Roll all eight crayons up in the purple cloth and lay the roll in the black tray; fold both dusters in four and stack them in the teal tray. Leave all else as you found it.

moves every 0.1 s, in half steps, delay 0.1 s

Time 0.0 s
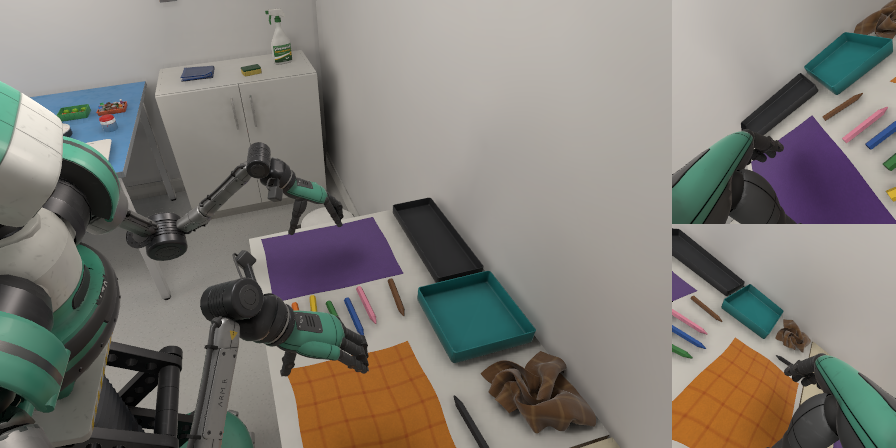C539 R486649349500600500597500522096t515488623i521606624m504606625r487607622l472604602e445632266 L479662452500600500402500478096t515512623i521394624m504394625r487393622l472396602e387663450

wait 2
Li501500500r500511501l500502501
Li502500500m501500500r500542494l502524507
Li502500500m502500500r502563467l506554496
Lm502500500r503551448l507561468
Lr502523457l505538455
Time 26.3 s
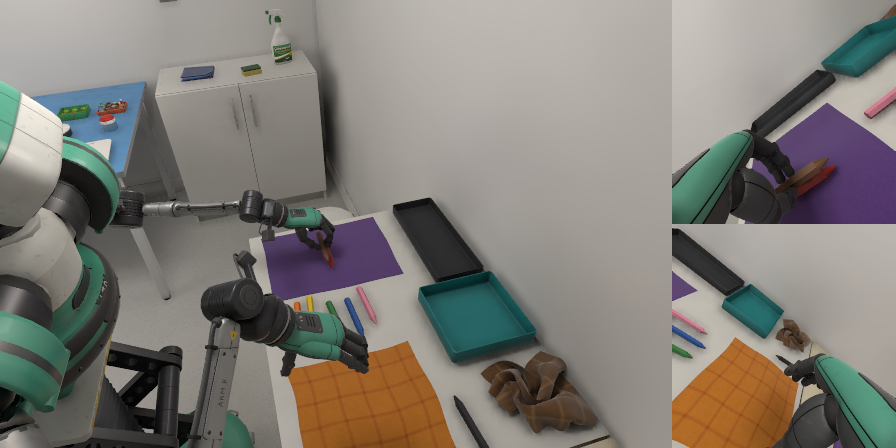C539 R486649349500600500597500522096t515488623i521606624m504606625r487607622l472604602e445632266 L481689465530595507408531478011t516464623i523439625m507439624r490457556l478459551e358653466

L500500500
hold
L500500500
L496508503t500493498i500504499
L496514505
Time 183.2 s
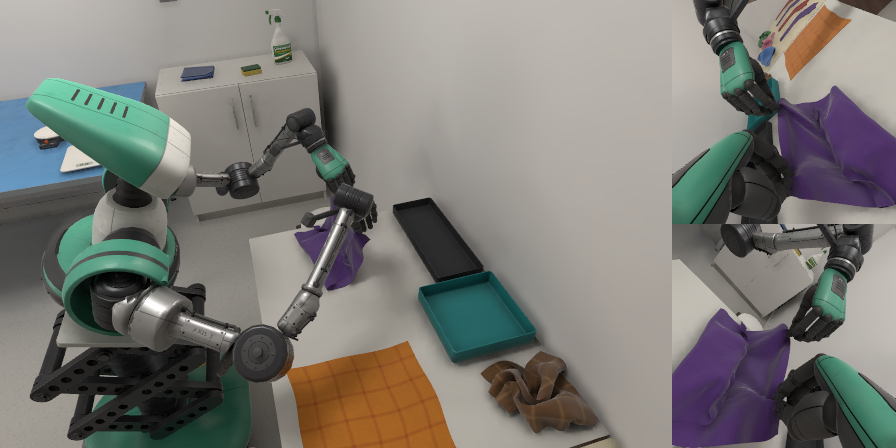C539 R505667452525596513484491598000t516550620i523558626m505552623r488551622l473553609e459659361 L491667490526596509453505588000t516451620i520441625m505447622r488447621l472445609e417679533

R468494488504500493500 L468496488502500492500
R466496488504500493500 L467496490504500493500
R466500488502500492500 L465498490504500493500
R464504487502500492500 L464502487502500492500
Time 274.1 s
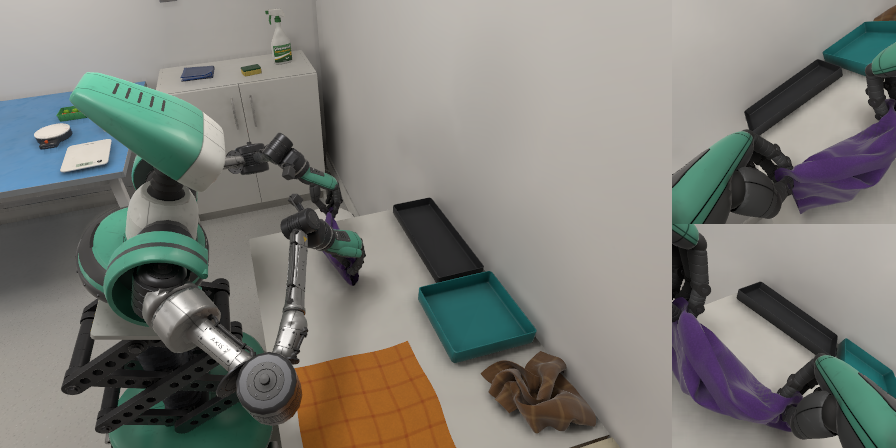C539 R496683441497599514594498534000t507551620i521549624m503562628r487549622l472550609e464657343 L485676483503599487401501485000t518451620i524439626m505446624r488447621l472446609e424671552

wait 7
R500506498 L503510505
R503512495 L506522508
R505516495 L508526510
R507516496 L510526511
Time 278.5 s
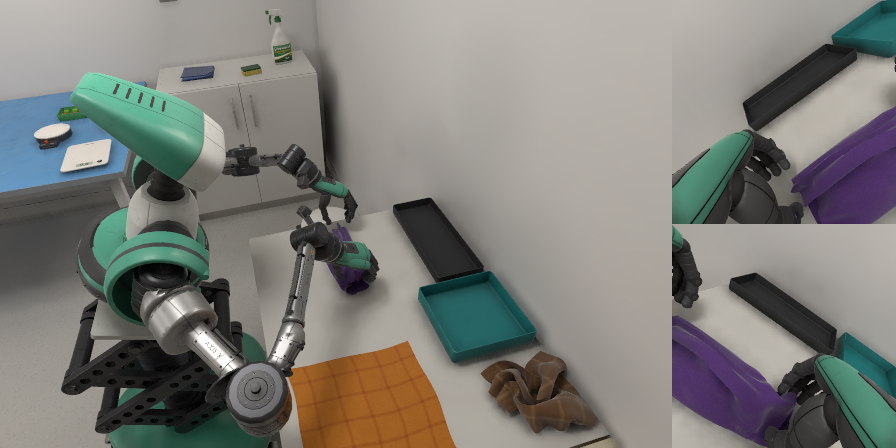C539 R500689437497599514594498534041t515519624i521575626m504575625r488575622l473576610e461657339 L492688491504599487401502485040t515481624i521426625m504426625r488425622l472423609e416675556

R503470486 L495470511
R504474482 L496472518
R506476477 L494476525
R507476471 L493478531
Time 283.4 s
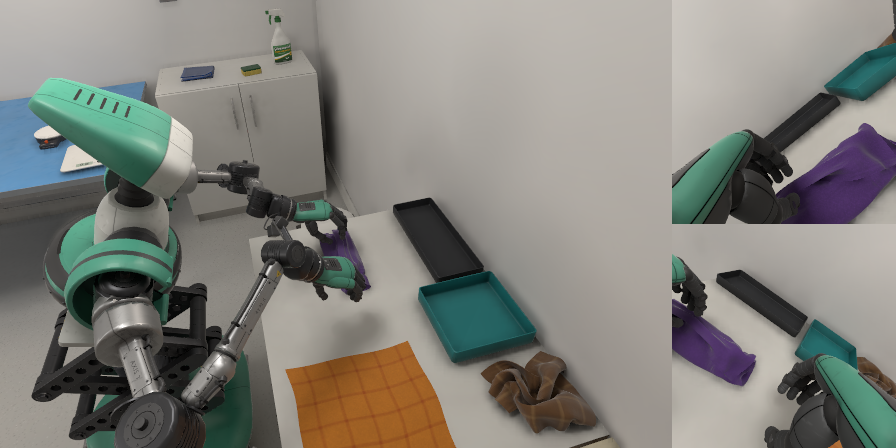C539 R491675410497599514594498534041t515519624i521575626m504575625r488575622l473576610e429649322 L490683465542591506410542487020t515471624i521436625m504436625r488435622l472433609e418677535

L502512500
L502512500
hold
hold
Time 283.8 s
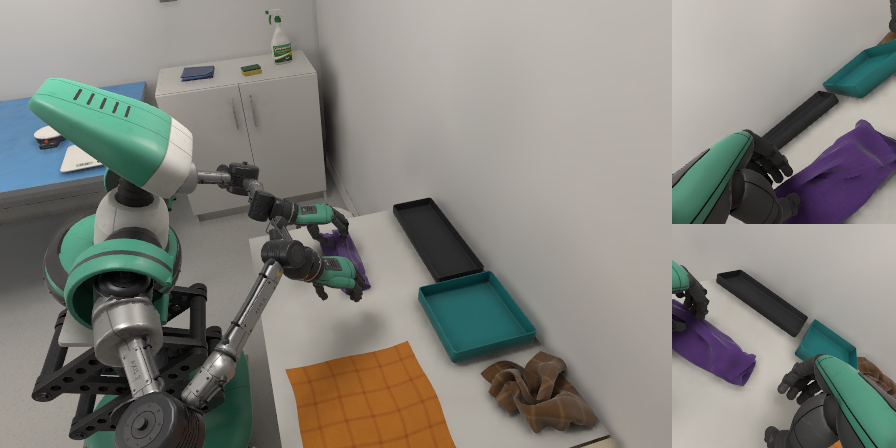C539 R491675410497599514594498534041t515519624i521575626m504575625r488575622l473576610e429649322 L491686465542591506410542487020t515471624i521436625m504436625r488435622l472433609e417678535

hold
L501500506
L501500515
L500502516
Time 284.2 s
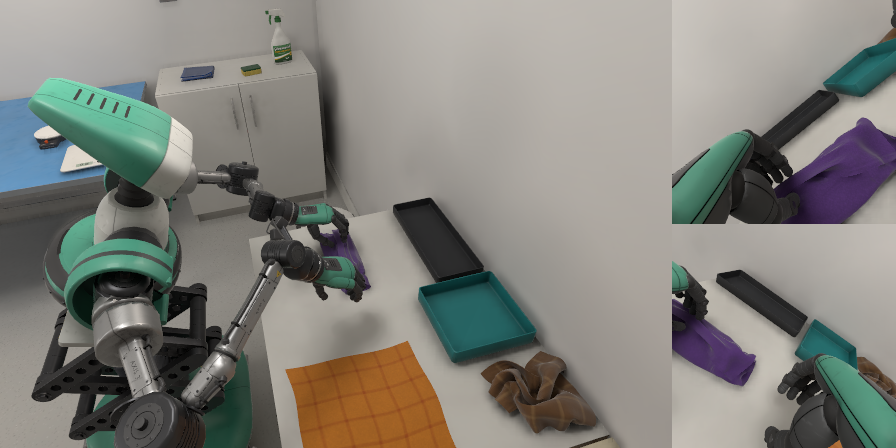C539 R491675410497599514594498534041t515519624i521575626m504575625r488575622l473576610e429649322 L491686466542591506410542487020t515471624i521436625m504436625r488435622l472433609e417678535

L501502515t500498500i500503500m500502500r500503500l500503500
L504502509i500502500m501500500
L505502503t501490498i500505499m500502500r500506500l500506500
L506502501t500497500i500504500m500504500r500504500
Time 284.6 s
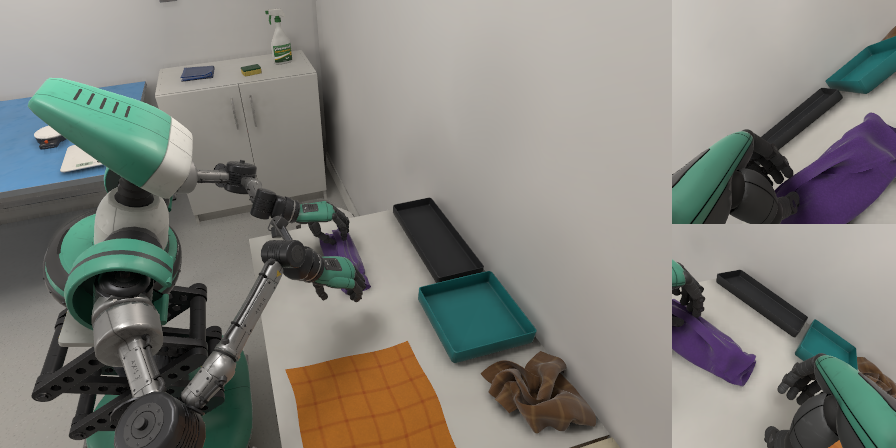C539 R491675410497599514594498534041t515519624i521575626m504575625r488575622l473576610e429649322 L491686468542591506410542487017t515470624i521438625m504437625r488437622l472435609e415678537

L504502501t499498501
Lt499503501i500499500m500499500r500502500l501502500
Lt501490497i500505498m500502499r500504500l501504500
Lt502479492i500511496m500506498r500505500l500505500
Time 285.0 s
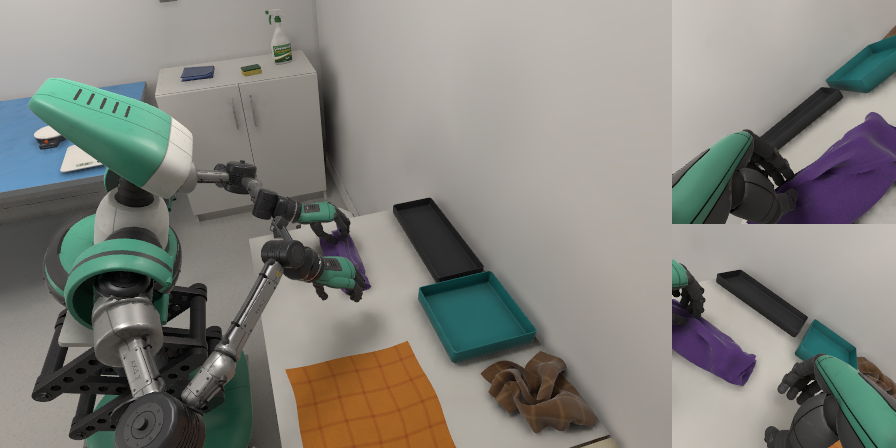C539 R491675410497599514594498534041t515519624i521575626m504575625r488575622l473576610e429649322 L492687469542591506410542487011t515466624i521441625m504439625r488442622l472440609e415679537

Lt503474489i499514495m500508497
Lt502481492
Lt503483492i499513495m500503499r500501500
Lt503483492m500504499r500501500l500501500
Li500514495r500502500
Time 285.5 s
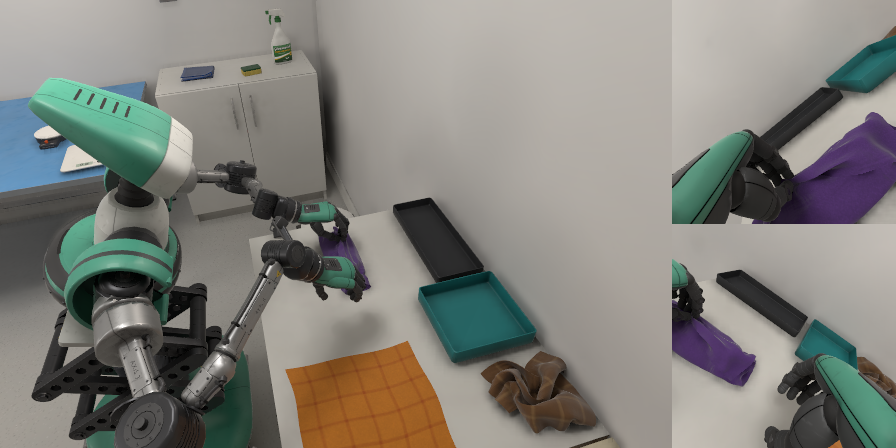C539 R491675410497599514594498534041t515519624i521575626m504575625r488575622l473576610e429649322 L492687469542591506410542487000t515455621i521443625m504445623r488446622l472445609e415679537

L500500500t503482492i499515495l500502500
Lm501504499
Lt503481491i499515494r500501500
Li499516494m501505499r500502500l501502500
Lm500505498
hold
Lt504479490i500516493r500501500l500501500
Li500517493m501505498
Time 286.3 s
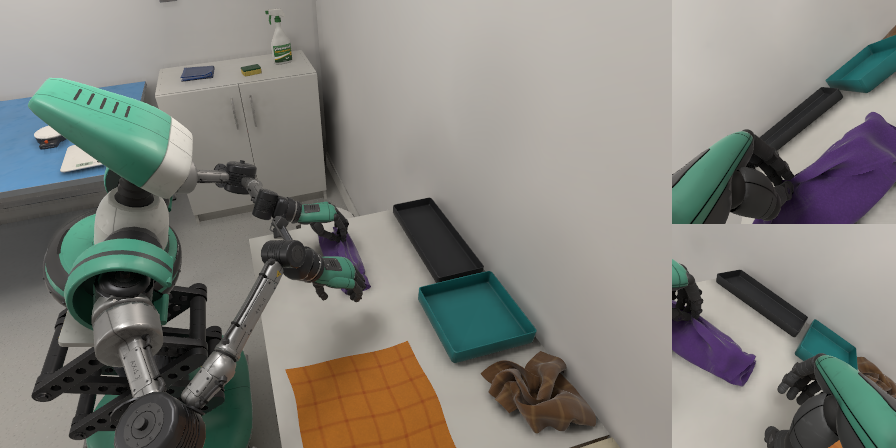C539 R491675410497599514594498534041t515519624i521575626m504575625r488575622l473576610e429649322 L492687469542591506410542487000t515456622i520444626m504447624r488450622l473448609e415679537

hold
L500496500500500502500
L504490499498500508500
L508484500499500514500
L510482500498500516500e519480490
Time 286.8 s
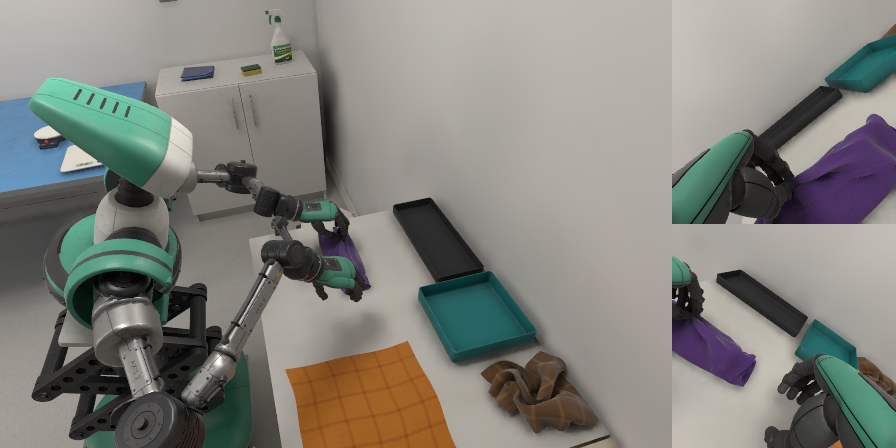C539 R491675410497599514594498534041t515519624i521575626m504575625r488575622l473576610e429649322 L492686469539592506409540486000t514456622i520444626m504447624r488450622l472449609e416678537

L511482498499500514500e519480490
L511480498499500514500
L510482500498500516500
L515480499496500516500
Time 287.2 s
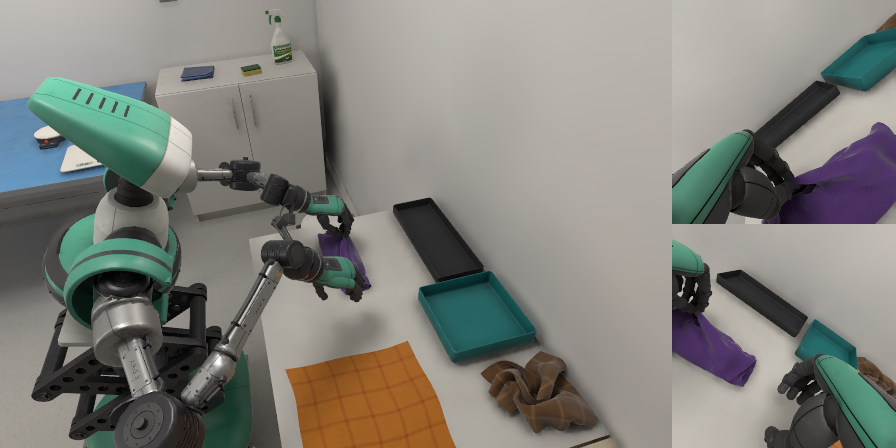C539 R491675410497599514594498534041t515519624i521575626m504575625r488575622l473576610e429649322 L495682468527596505405528486000t514456622i520444626m504447624r488450622l472449609e420674534

L515482499496500516500
L516482500498500516500
L516482500498500518500
L516482500498500518500
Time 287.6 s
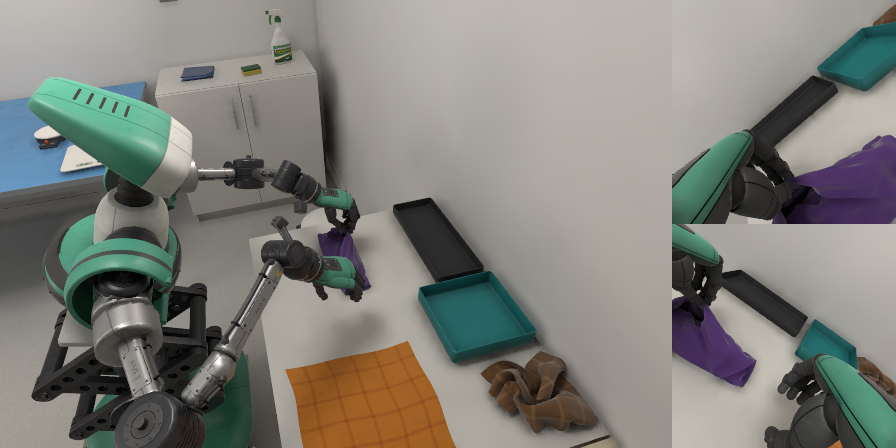C539 R491675410497599514594498534041t515519624i521575626m504575625r488575622l473576610e429649322 L498678468515599503402515485000t514456622i520444626m505447624r488450622l472449609e425671530

L516482500498500516500
L516480500498500516500
L515484499497500514500
hold
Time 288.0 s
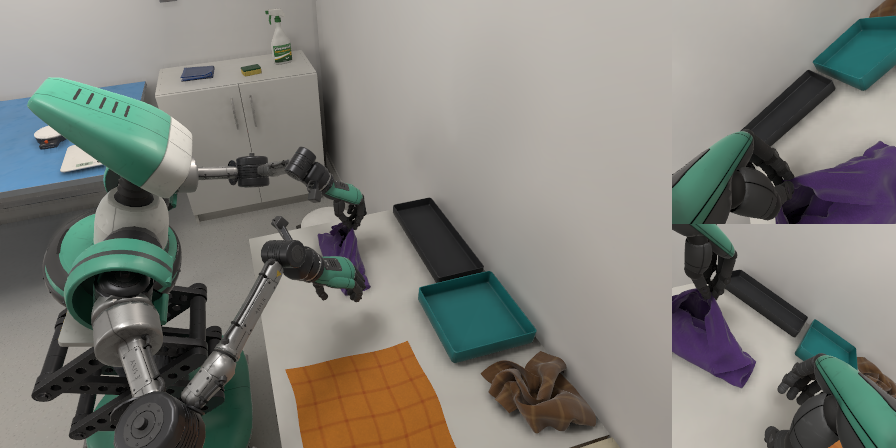C539 R491675410497599514594498534041t515519624i521575626m504575625r488575622l473576610e429649322 L501675468502600501401502485000t514456622i520444626m505447624r488450622l472449609e429667526

hold
hold
hold
R495504513500498492500t500505500i500495500m500496500r500495500l500497500
R489510528500496482500m500495500l500491500
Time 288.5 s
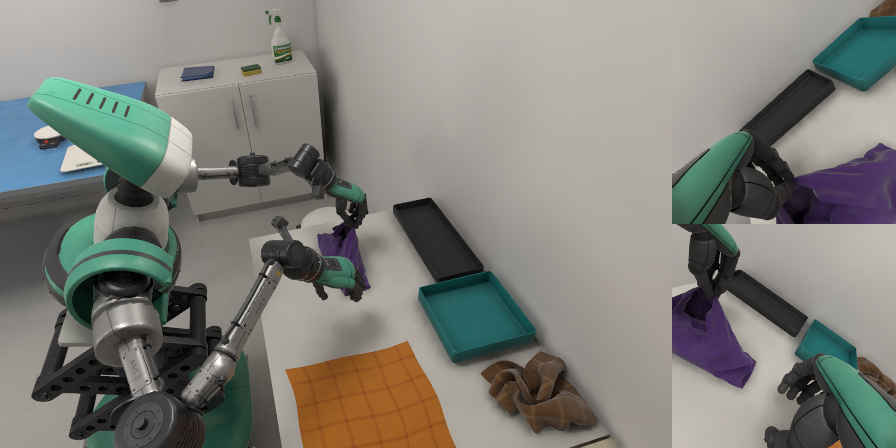C539 R491675410497599514594498534041t515519624i521575626m504575625r488575622l473576610e429649322 L501674468500600500401500485000t514456622i520444626m505447624r488450622l472449609e430666525

R487512536501494480500t500505500i500494500m500495500r500495500l500497500
R487510536503494480500t500504500i500494500m500495500r500495500l500496500
R487512536503494480500t500504500m500495500l500498500
R487512536501494480500i500498500m500499500
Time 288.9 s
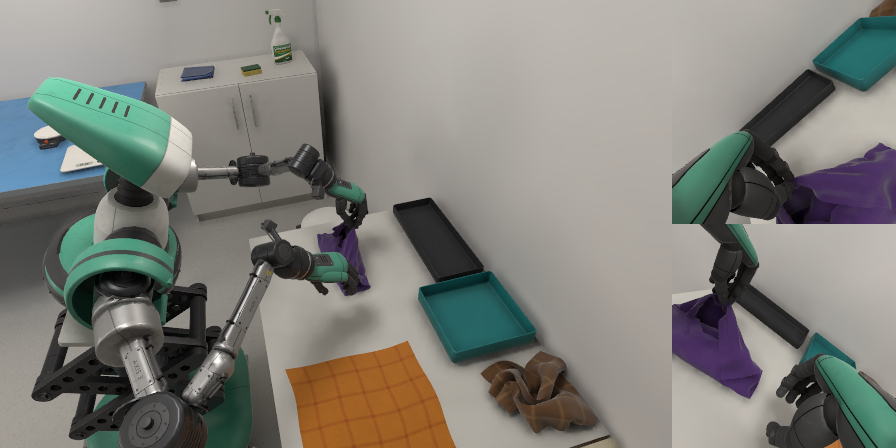C539 R489678417510598515591485538029t515525624i521568626m504569625r488569622l473571610e430650323 L501674468501600500401501485000t514456622i520444626m505447624r488450622l472449609e430666525

R487510536501494480500t501513497i500493498m500497499
R487510536501494478500t500502500i500498500m500499500
R490512533501494480500i500501500
R495508521501496488500t499495501
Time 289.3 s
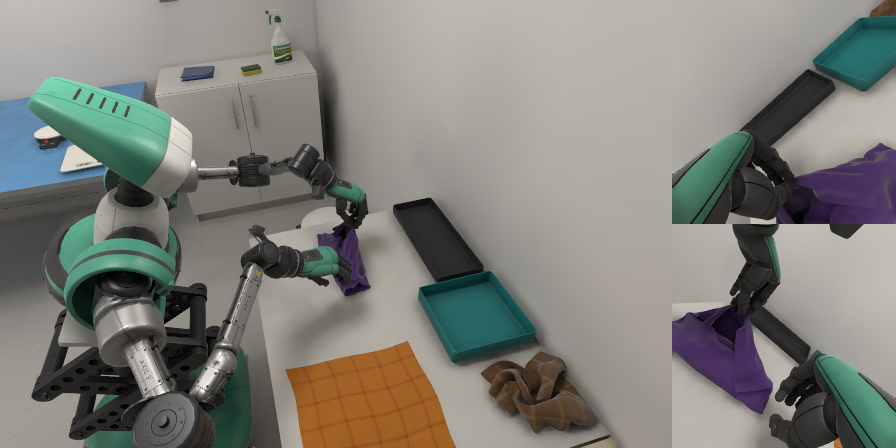C539 R487680425525595516586470542015t516533623i521562625m504565625r488566622l473569610e433654325 L501674468501600500401501485000t514456622i520444626m505447624r488450622l472449609e430666525

R498504508501498496500
hold
hold
hold
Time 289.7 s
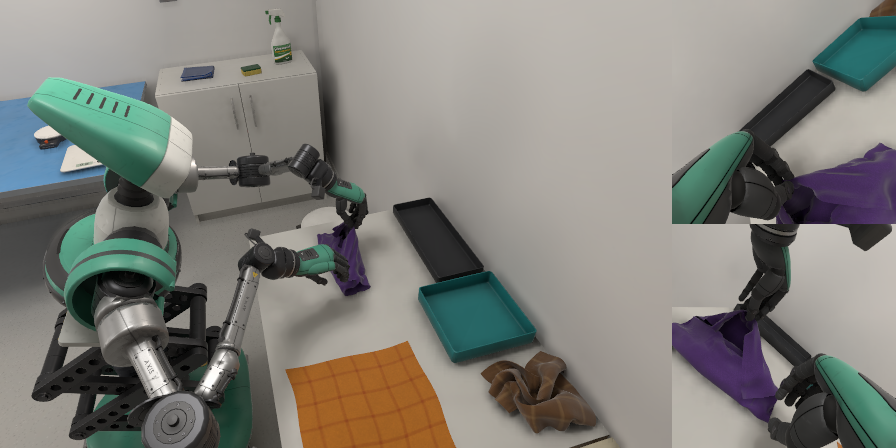C539 R487681428530594517583465543022t515529624i521565625m504565625r488566622l473569610e434655326 L501674468501600500401501485000t514456622i520444626m505447624r488450622l472449609e430666525

hold
R503504513498502501500
R504508526497502503500
R505512532497504505500
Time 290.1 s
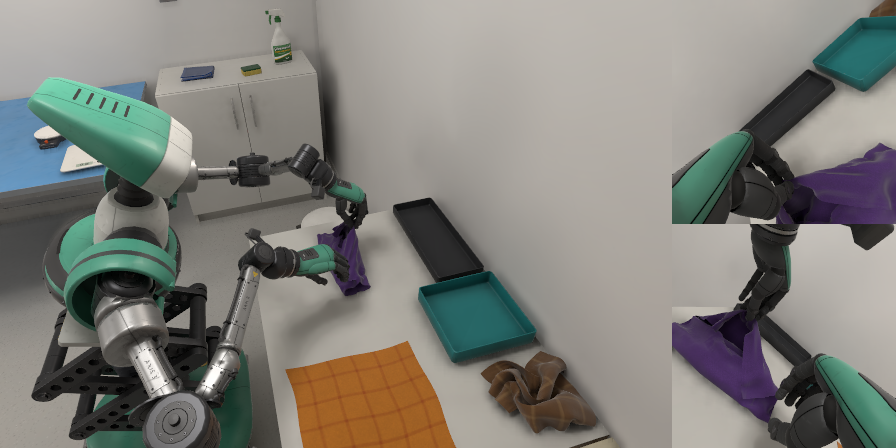C539 R487682429530594517584466543022t515528624i521565625m504565625r488566622l473569610e435656327 L501674468501600500401501485000t514456622i520444626m505447624r488450622l472449609e430666525

R505512532497504505500e540514538
R505512530495504505500e536510537
R504512526495504505500
R503512521
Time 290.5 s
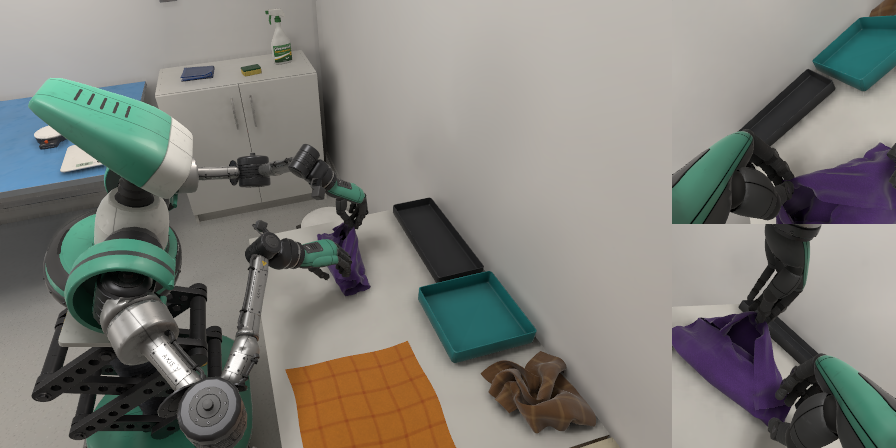C539 R488685436526596513586471541022t515528624i521565625m504565625r488566622l473569610e444660335 L501674468500600500401500485000t514456622i520444626m505447624r488450622l472449609e430666525

R501516515
R500514510
R500514508
R499514506
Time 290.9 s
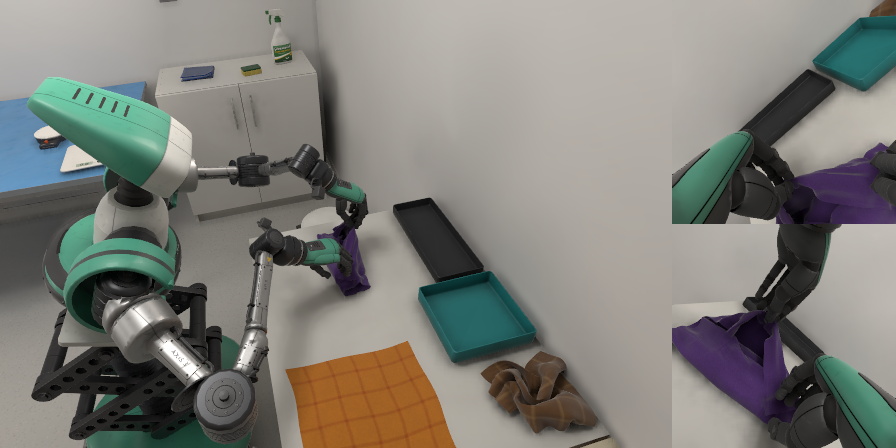C539 R489687439525596512587473541022t515528624i521565625m504565625r488566622l473569610e446662339 L501674468501600500401501485000t514456622i520444626m505447624r488450622l472449609e430666525

R500512502
R500512500
R500512500
R500510500
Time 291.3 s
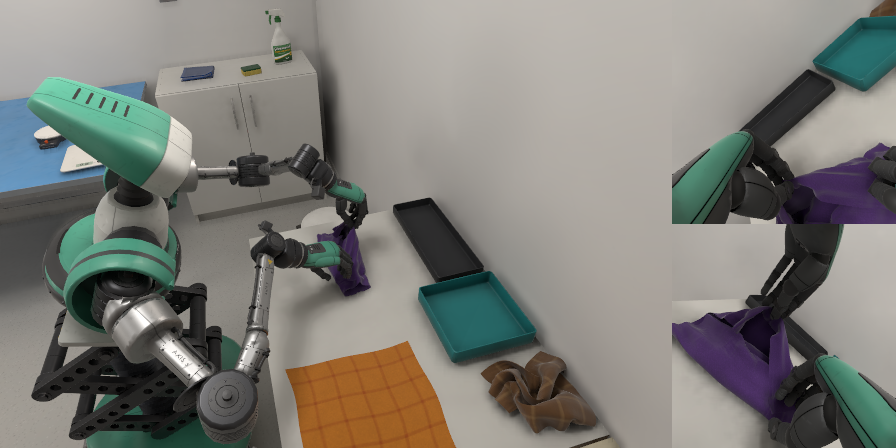C539 R489691440525596512587473541022t515528624i521565625m504565625r488566622l473569610e446664340 L501674468501600500401501485000t514456622i520444626m505447624r488450622l472449609e430666525

R500508500
R498506500
hold
hold
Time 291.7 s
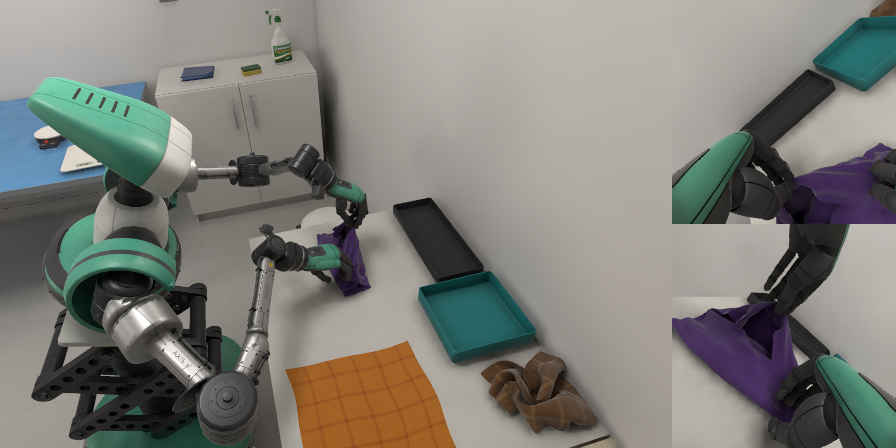C539 R489693440525596512587473541022t515528624i521565625m504565625r488566622l473569610e446665339 L501674468501600500401501485000t514456622i520444626m505447624r488450622l472449609e430666525

R500498500
hold
Rt500502500i500498500m500498500r500497500l500497500
R501502502t500504500i500499500m500499500r500494500l500494500
R503504503t501511497i500495499m500497499
R503504503t500503500i500496500m500496500l500496500
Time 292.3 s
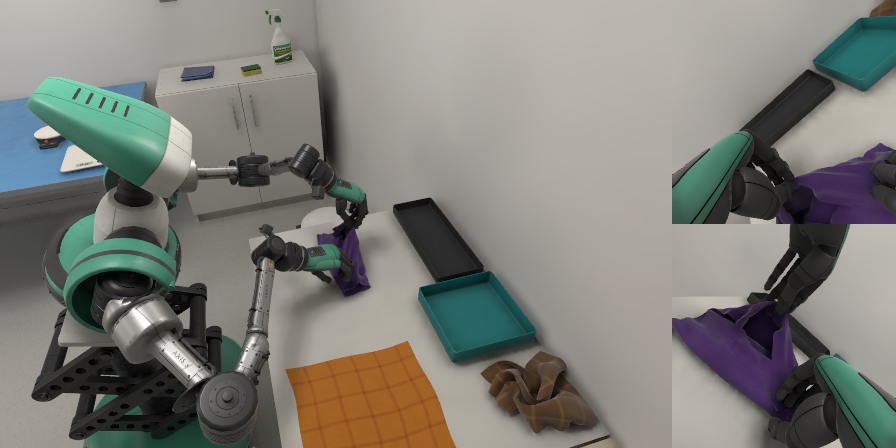C539 R489693440525596512587472541019t515530624i521564625m504564625r488563622l473566610e446665340 L501674468501600500401501485000t514456622i520444626m505447624r488450622l472449609e430666525

R503504503t500502501r500496500l500496500
Ri500497501m500496501r500495500l500494500
Rt500502500i500497500m500496500r500495500l500494500
R502504500t500505500i500496500m500495500r500494500l500494499
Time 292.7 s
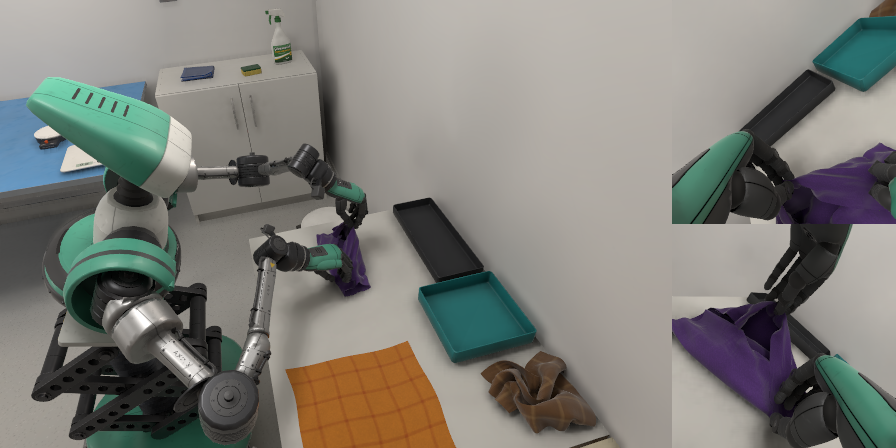C539 R490693441525596512587472541010t515534624i521559625m504560625r488558622l473560610e446665340 L501674468501600500401501485000t514456622i520444626m505447624r488450622l472449609e430666525

R502506500i500495500m500495500r500495500l500494499
Rt500504500m500495500r500494500l500494500 L500498500
Rt500505500i500496500m500495500r500494500
Rt500505500i500496500m500495500l500497500
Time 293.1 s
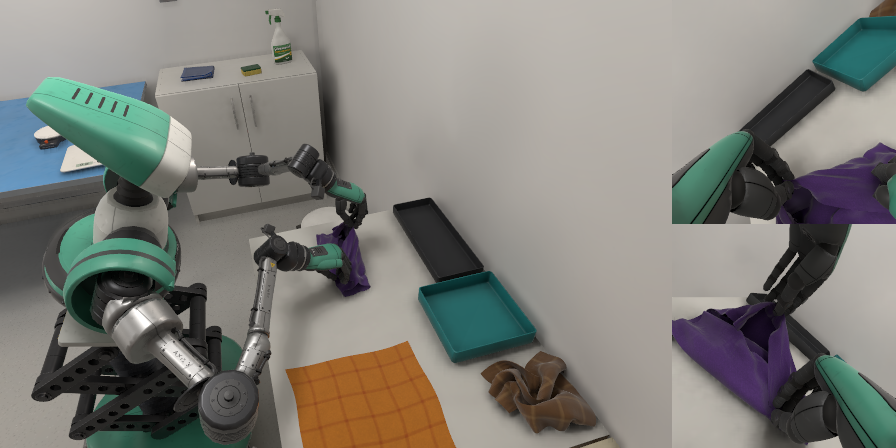C539 R490693441525596512587472541000t515539624i521553625m504554625r488551622l472552609e446665340 L501674468501600500401501485000t514456622i520444626m505447624r488450622l472449609e430666525

Rt500505500i500495500m500495500
Rt500506500i500494499m500496500
Rt500507497m500498499
Rt502519493i499489496m500495497
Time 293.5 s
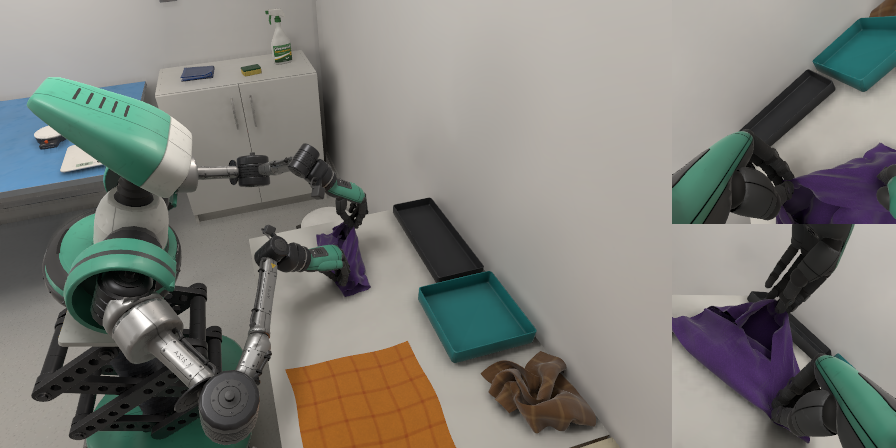C539 R490694441525596512587472541000t515541626i521551626m504549626r488547622l472549609e446665340 L501674468501600500401501485000t514456622i520444626m505447624r488450622l472449609e430665525

Rt503531486i498483492m501491495
Rt504533485i498481491m501490495
Rt504531486m501491496
hold
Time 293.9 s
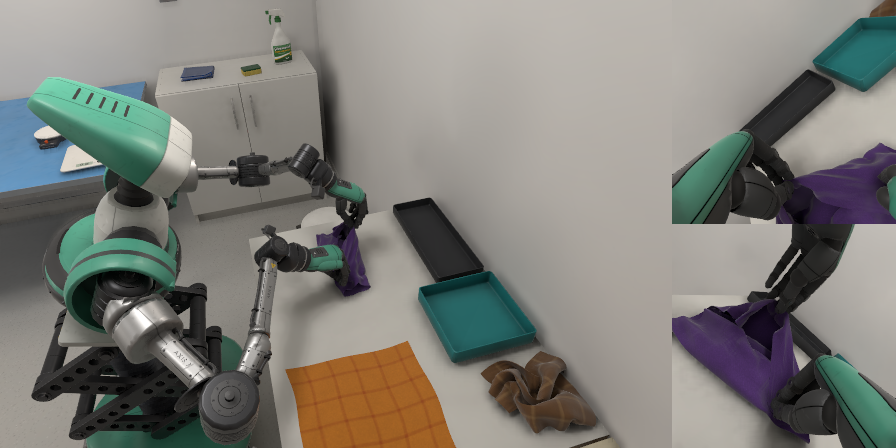C539 R490694441525596512587472541000t514546624i522551626m503547625r488547622l472549609e446665340 L501674468501600500401501485000t514456622i520444626m505447624r488450622l472449609e430665525

hold
R504490499
R507480497
R507476496
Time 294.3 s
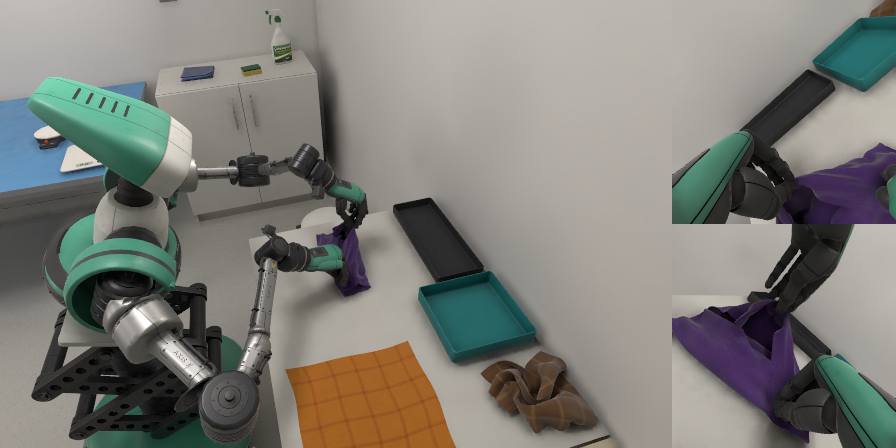C539 R490693441525596512587473541000t513548624i521552626m502546625r488546622l472549609e446665340 L501674468501600500401501485000t514456622i520444626m505447624r488450622l472449609e430665525

R509476496
R512478495499498504500
R514478495496496507500
R515476495496496507500t502495500i500498499m502504500r500504500l500504500
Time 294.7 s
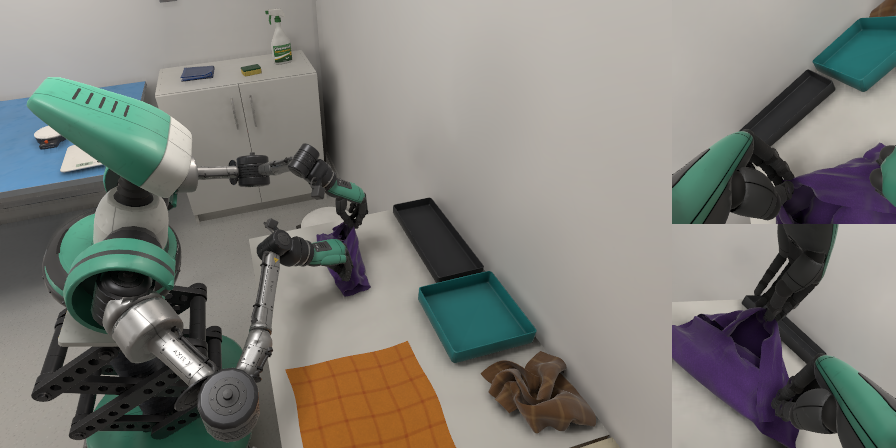C539 R492689440524596512587474541000t513548624i521552626m502546625r488546622l472549609e447663340 L501674468501600500401501485000t514456622i520444626m505447624r488450622l472449609e430665525

R515478495496498507500t501494500i500499500m501504500
R515478495496498507500
R515480495496496507500t500500499i500497499
R515480495496496509500t500503499i500497499m501500500e511482507
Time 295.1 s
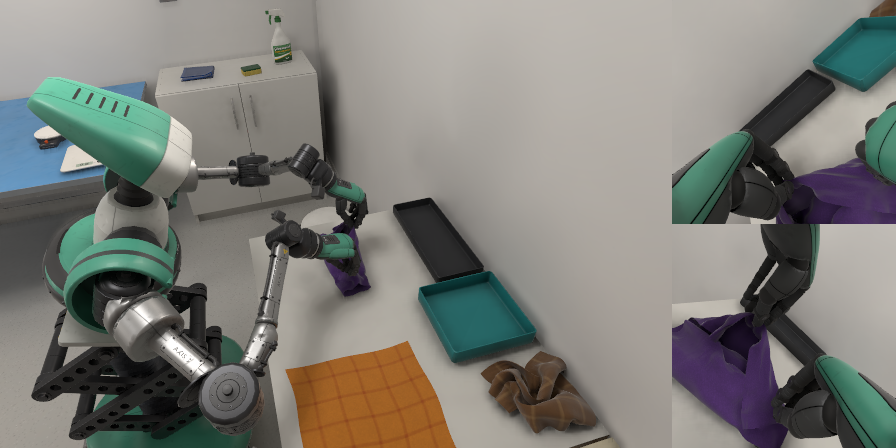C539 R496684439518598509588480544000t515543624i522553626m504550625r488550622l472553609e449660341 L501674468501600500401501485000t514456622i520444626m505447624r488450622l472449609e430665525

R515480495496496507500t500504499i500497499m500499500
R509486498497498503500t500504499
hold
Rt500503499
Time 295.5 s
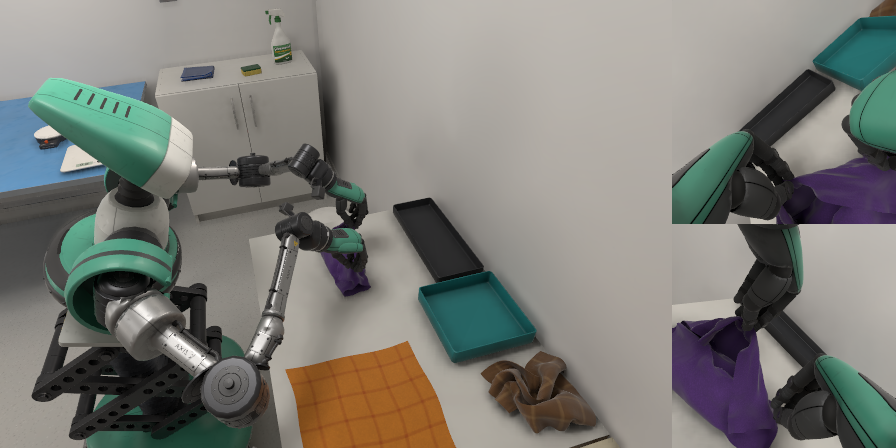C539 R498680438513599507587485547000t514543624i522552626m504550625r488550622l472553609e451658342 L501674468500600500401500485000t514456622i520444626m505447624r488450622l472449609e430666525

Rm501499499
hold
hold
hold
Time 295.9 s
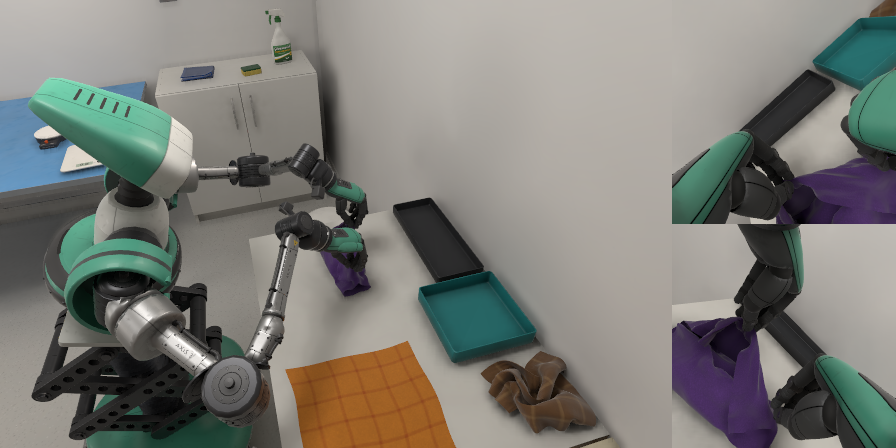C539 R498680438513599507587486547000t514543624i522552626m504550625r488550622l472553609e451658343 L501674468501600500401501485000t514456622i520444626m505447624r488450622l472449609e430666525

R500500500
Rt501504499
hold
hold
Rt500503499
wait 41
R494504501499502504500i500498499m500499500r500501500 L497502497
R487508501497502505500t500497499i500503500m500504500r499505500l500505501 L495506495
